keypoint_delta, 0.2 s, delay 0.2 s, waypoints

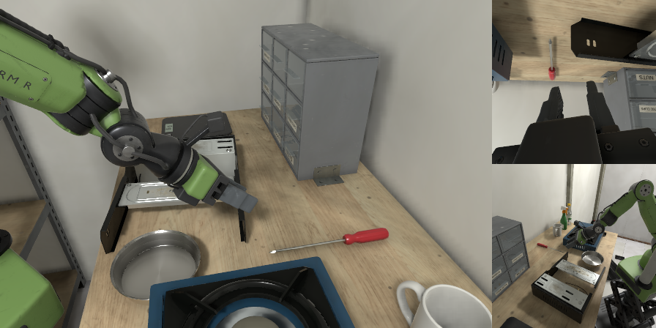R -14 355 450, 69 68 25, -45 13 88, 34. Camera 1335, -1 54 84, 100 2 0

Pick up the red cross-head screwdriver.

R531514490515480484534471492
